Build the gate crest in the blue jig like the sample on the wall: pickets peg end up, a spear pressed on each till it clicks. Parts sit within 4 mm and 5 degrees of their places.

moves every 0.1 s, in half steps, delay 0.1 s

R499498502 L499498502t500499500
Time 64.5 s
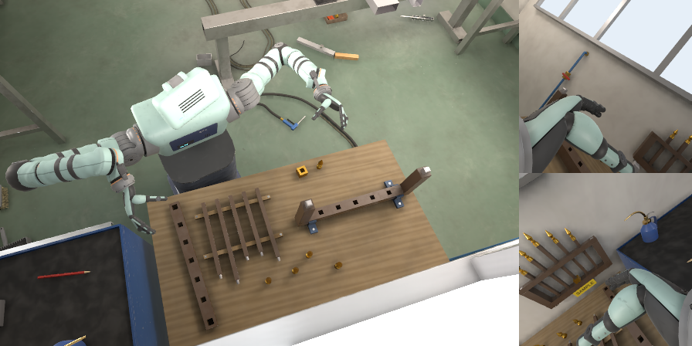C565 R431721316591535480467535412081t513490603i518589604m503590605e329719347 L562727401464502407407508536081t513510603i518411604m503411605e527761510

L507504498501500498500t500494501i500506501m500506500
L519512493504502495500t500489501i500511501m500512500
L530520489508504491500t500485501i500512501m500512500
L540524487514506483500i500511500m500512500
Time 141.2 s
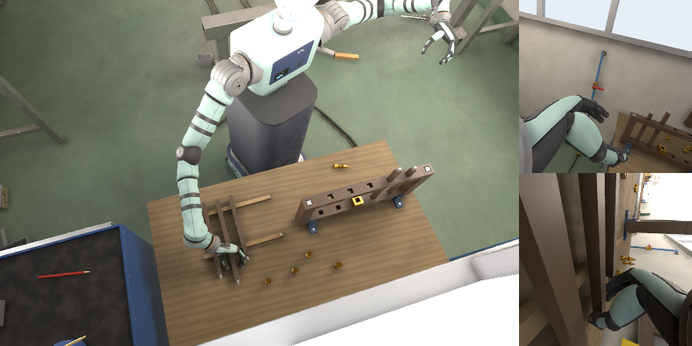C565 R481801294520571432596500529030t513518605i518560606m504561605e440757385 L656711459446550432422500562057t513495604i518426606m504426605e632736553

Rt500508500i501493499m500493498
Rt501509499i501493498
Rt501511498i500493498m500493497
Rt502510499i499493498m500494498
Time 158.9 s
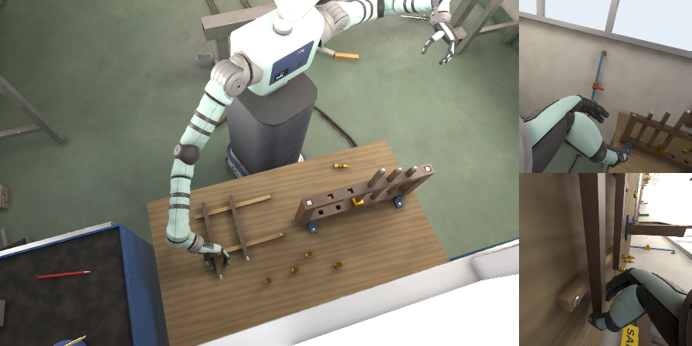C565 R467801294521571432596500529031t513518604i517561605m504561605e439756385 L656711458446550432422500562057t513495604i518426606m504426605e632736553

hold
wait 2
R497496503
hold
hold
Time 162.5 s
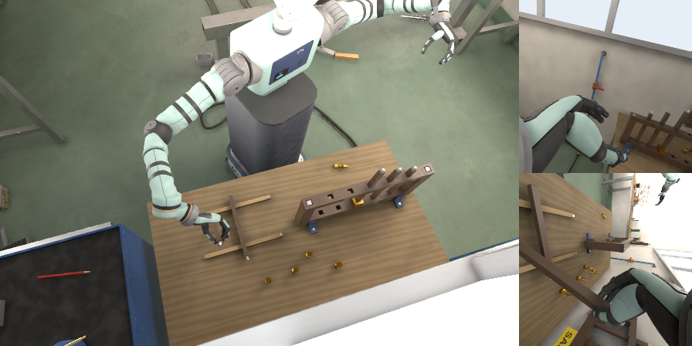C565 R475744304528572436590503543012t512527605i518551604m504551602e422726387 L656711458446550432422500562057t513495604i518426606m504426605e632736553

R583434490496482505500
R584436504496486505500
R585436515496492502500
R584436525494496500500
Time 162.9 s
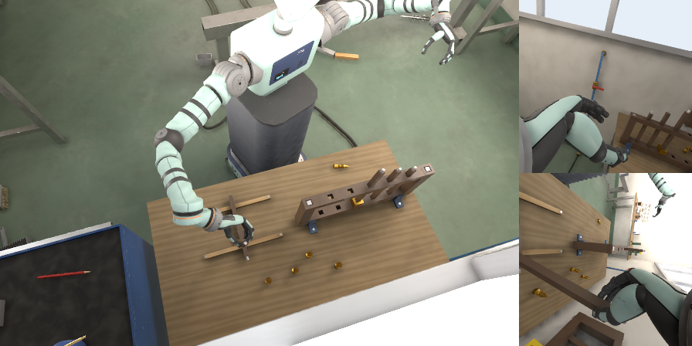C565 R493731301533572440583508555012t512527605i518551604m504551602e434719375 L656711458446550432422500562057t513495604i518426606m504426605e632736553

R583436535494498500500
R580436542493500499500
R576438547490502499500
R576440550490506499500
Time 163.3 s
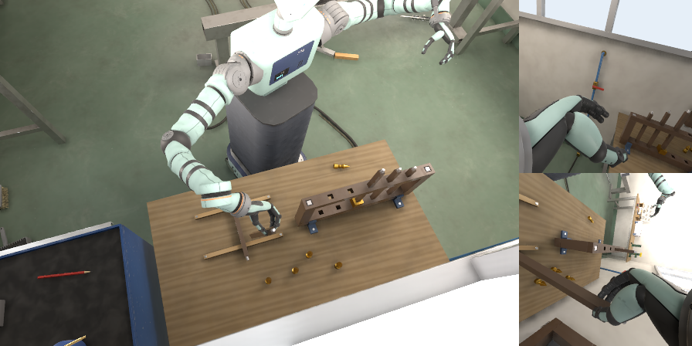C565 R512717307533570437582511556012t512527605i518551604m504551602e440714371 L656711458446550432422500562057t513495604i518426606m504426605e632736553

R576440552490508497500
R575440554488508495500
R574442555485508495500
R574442555484510494500
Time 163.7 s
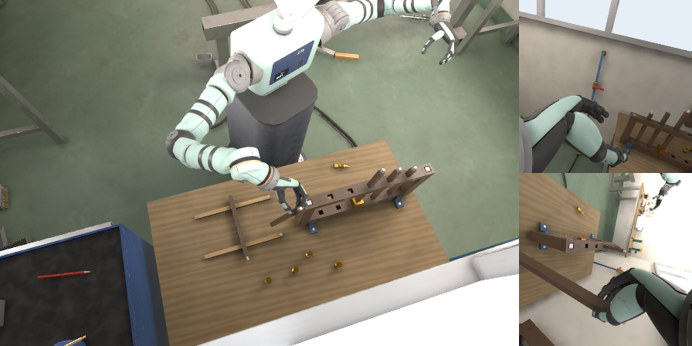C565 R529705318530564429585515550012t512527605i518551604m504551602e445709368 L656711459446550432422500562057t513495604i518426606m504426605e632736553

R575444554484512491500
R576446555482512490500
R578448557481510489500
R579450555479510487500
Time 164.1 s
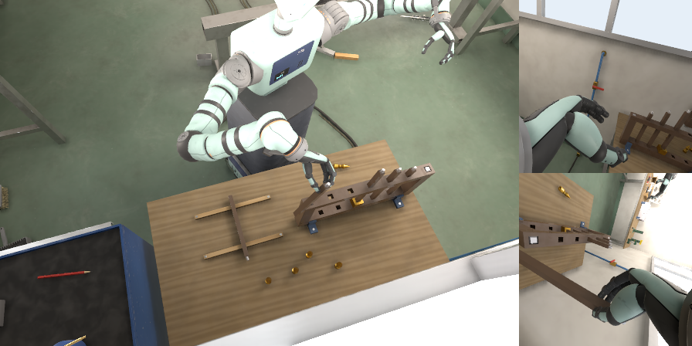C565 R546693329526553419590517540012t512527605i518551604m504551602e456704364 L656711459446550432422500562057t513495604i518426606m504426605e632736553

R581454554476510485500
R582460552474510481500
R583466550474508481500
R579482547474508481500
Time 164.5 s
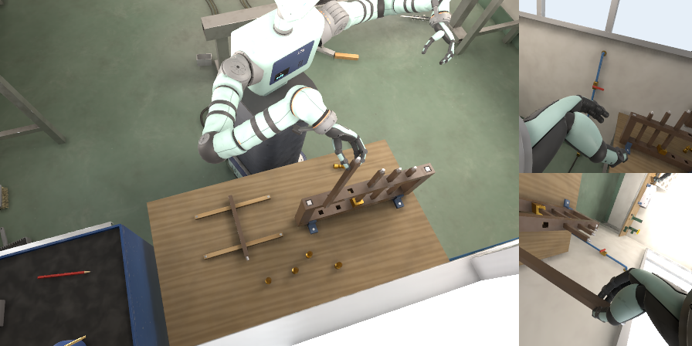C565 R564683340523536410595513530012t512527605i518551604m504551603e473700360 L656711459446550432422500562057t513495604i518426606m504426605e632736553

R568498540477506480500
R543514527483502486500
R518524513491500492500
R502518504
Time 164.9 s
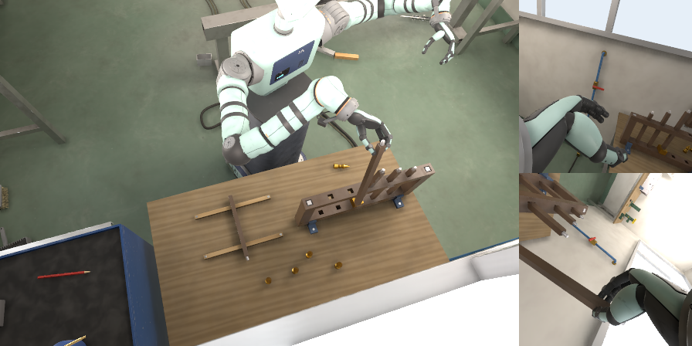C565 R580682348523518404597505524012t512527605i518551604m504551603e487703360 L657711459446550432422500562057t513495604i518426606m504426605e632736553

hold
hold
hold
hold
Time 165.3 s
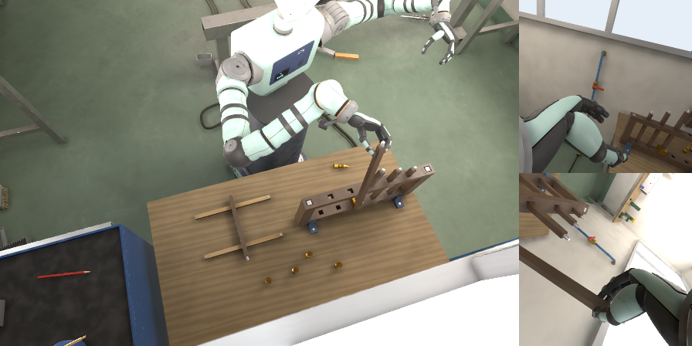C565 R580684348523516404597504524012t512527605i518551603m504551603e488705359 L656711459446550432422500562057t513495604i518426606m504426605e632736553

hold
hold
R493496499
hold
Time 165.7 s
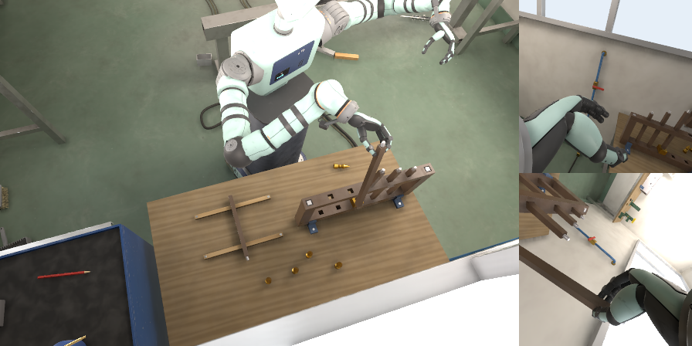C565 R581684348523516404597504524012t512527605i518551603m504551603e488705359 L656711459446550432422500562057t513495604i518426606m504426605e632736553

hold
hold
R496496502504500501500
R496494502510500501500
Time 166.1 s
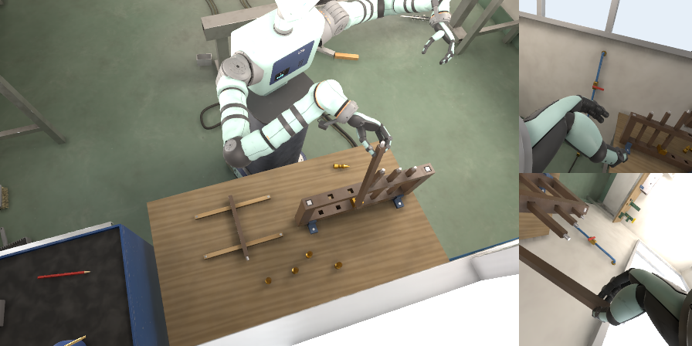C565 R580684348523516404597504524012t512527605i518551603m504551603e488705359 L656711459446550432422500562057t513495604i518426606m504426605e632736553

R497492500514500502500
R497492500516500503500
R494494500516502503500
R496494502514500502500
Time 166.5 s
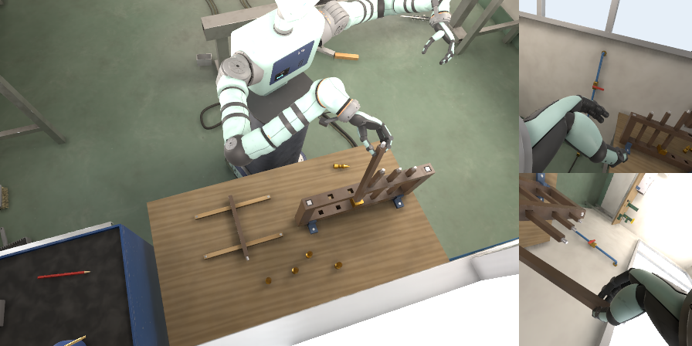C565 R580684348522526406597504524012t512527605i518551603m504551603e488703360 L656711459446550432422500562057t513495604i518426606m504426605e632736553

R496492502514500502500
R496492502514500502500
R496492502514500502500
R497492500513500500500
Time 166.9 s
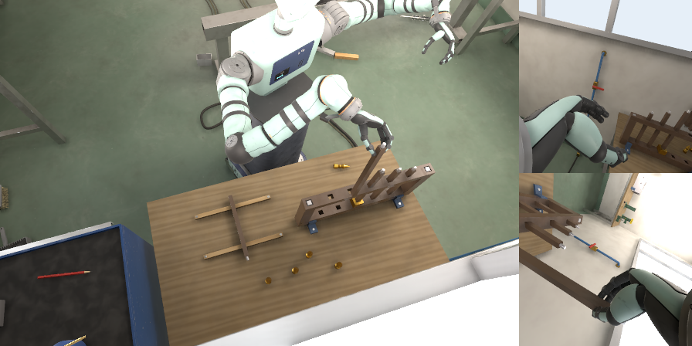C565 R580683349522537409597503524012t512527605i518551603m504551603e489700360 L656711459446550432422500562057t513495604i518426606m504426605e632736553

R497496500507500501500
R497500500
R496502502
R494502500
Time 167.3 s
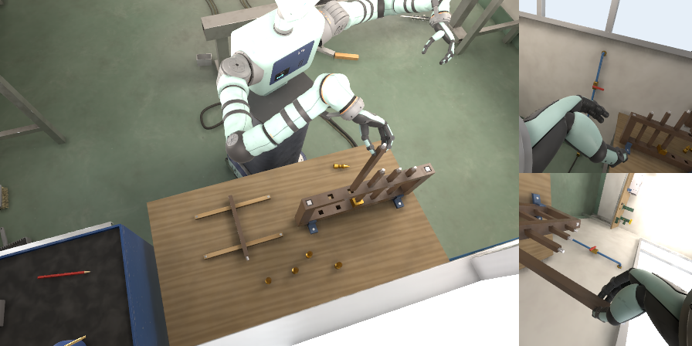C565 R580683349521542412597502524012t512527605i518551603m504551603e490699360 L656711459446550432422500562057t513495604i518426606m504426605e632736553

R494502500
hold
R497500500
R497498500
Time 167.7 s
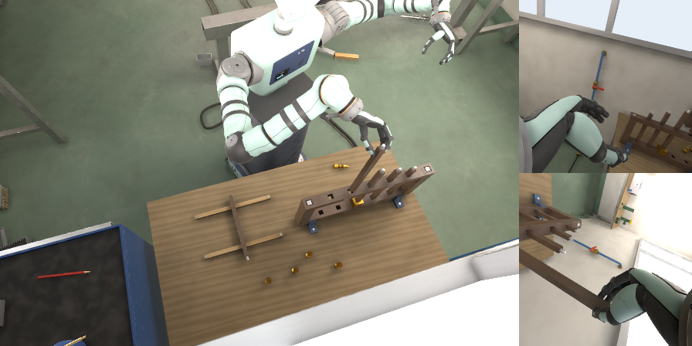C565 R580684349521542412597502524012t512527605i518551604m504551603e489700360 L656711459446550432422500562057t513495604i518426606m504426605e632736553

hold
hold
R496500502
R496502502
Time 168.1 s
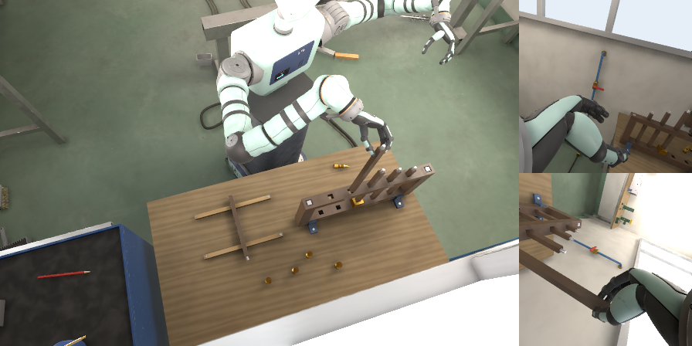C565 R580684349521542412597502524012t512527605i518551603m504551603e489700360 L656711459446550432422500562057t513495604i518426606m504426605e632736553

R494504500
R494504500501498498500
R496506502
R496512502
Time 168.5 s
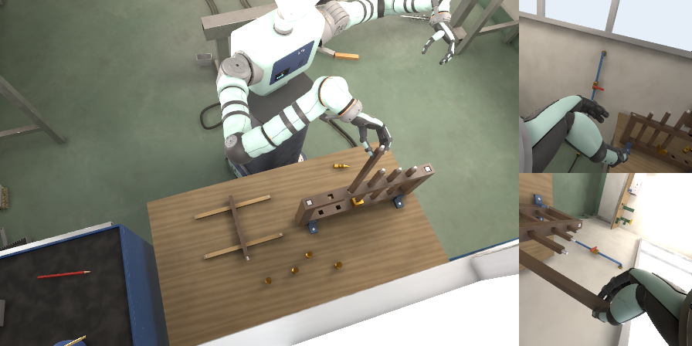C565 R580686349522542412597502525012t512527605i518551603m504551603e489701360 L656711459446550432422500562057t513495604i518426606m504426605e632736553

R497518500
R497526500
R497542500
R497558500
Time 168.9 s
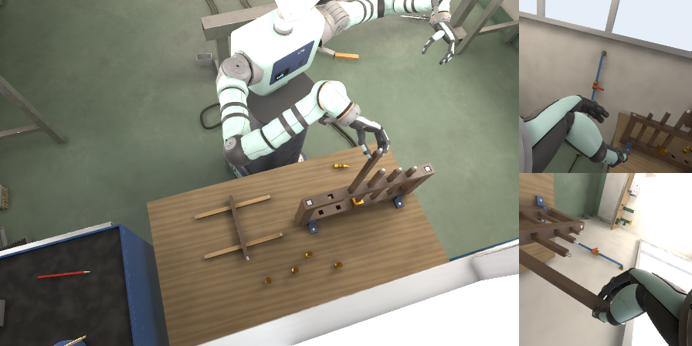C565 R580690349522542412597501525012t512527605i518551603m504551603e488704360 L656711459446550432422500562057t513495604i518426606m504426605e632736553

R497566500
R499572502
R499578502
R497584500
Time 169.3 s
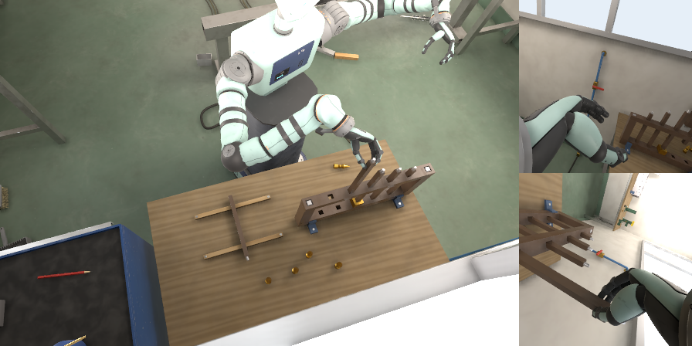C565 R580705349522542412597501525012t511527605i518551603m504551603e485713359 L656711459446550432422500562057t513495604i518426606m504426605e632736553

R497584500
R496576502
R496558502
R497538500
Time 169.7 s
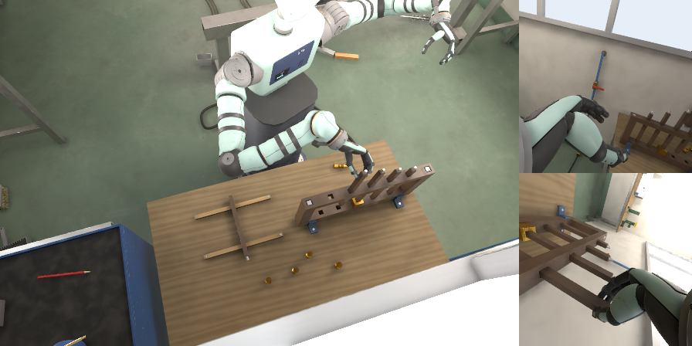C565 R580724349522542412597501525012t511527605i518551603m504551603e482724360 L656711459446550432422500562057t513495604i518426606m504426605e632736553

R497518500
hold
hold
hold
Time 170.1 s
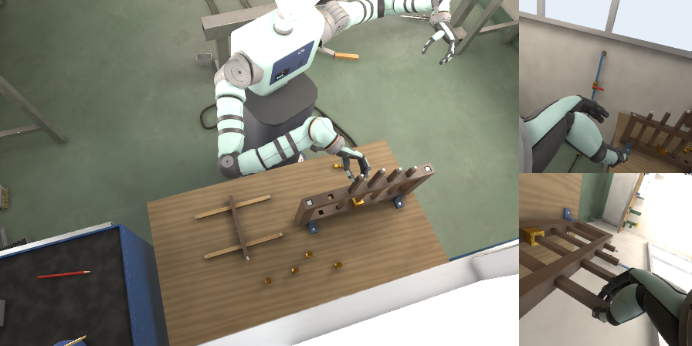C565 R580729349522543412597501525012t511527605i518551603m504551603e481728360 L656711459446550432422500562057t513495604i518426606m504426605e632736553

R499498502500500503500
R500502500
R499508502
R496514502
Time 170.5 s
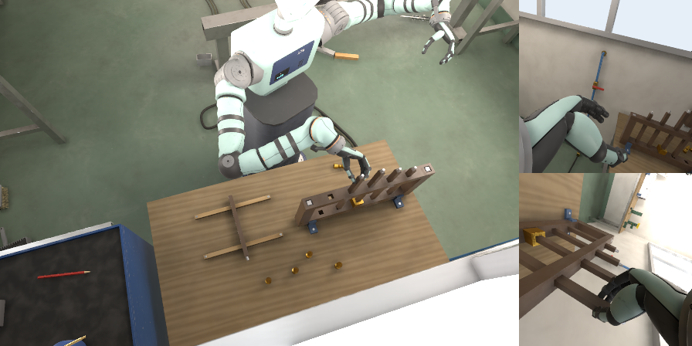C565 R581730349522543412597503525012t511527605i518551603m504551603e482728360 L656711459446550432422500562057t513495604i518426606m504426605e632736553

R497522500
R497530500
R496530502
R496524502
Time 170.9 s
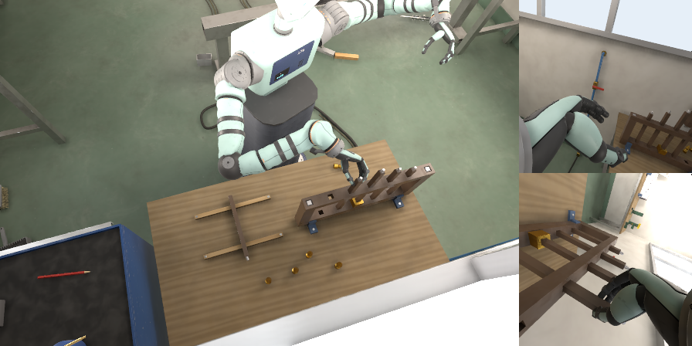C565 R581735349522543412597503525012t511527605i518551603m504551603e481731361 L656711459446550432422500562057t513495604i518426606m504426605e632736553

R497512500
hold
hold
Rt501509498i500496499m500497499
R497496503t500503500i500499500m500499500
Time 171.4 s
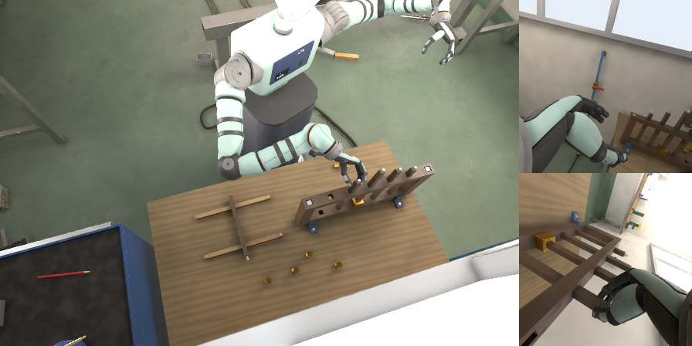C565 R581739349522543412597503525012t511527605i518551603m504551603e480733362 L656711459446550432422500562057t513495604i518426606m504426605e632736553

R496496505t500499500i500501500m500501500
R495494506t500499500i500501500m500501500
R492490512t500499500i500502500m500502500
R490482523t500498500i500503500m500503500
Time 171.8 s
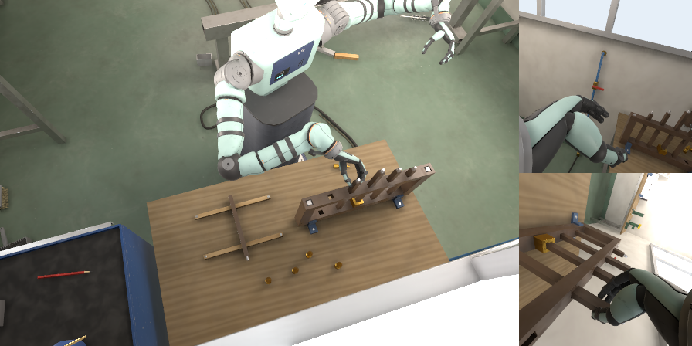C565 R580738350522543412597503525015t511525605i519552604m504552603e480733362 L656711459446550432422500562057t513495604i518426606m504426605e632736553

R483470541502502501500t500493499i500506500m500506500
R474460552503502503500t501493499i500507501m500507501
R453454536513508506500
R430454508525512511500i499502501m500502502
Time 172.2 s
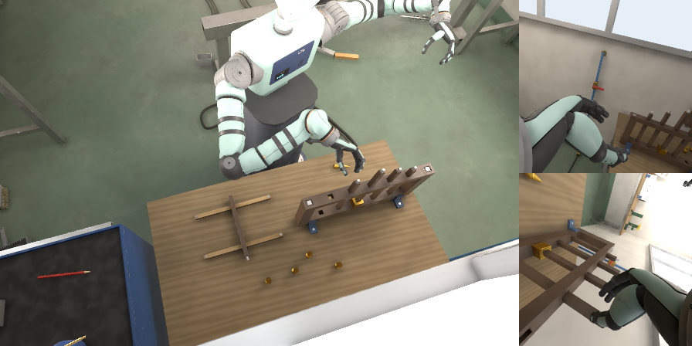C565 R576732358520545413597503524027t512519605i519559604m504559604e482731361 L656711459446550432422500562057t513495604i518426606m504426605e632736553

R413466481531512510500i499501501m500501501
R406480462532508509500
R403500451529502506500
R405518448526496504500e383498529
